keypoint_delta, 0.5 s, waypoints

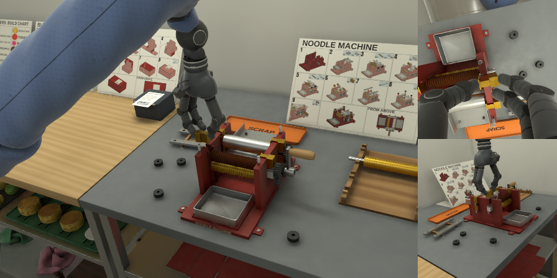R -74 566 974, -1 100 0, -73 -1 68, 27, tips 0 -26 176, 15 28 178, -15 20 176. Base. Camera 760, -6 52 85, 99 11 0

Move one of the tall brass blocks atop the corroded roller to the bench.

R488489505493500514509500487t500507498i500489497m500500500 B500500500
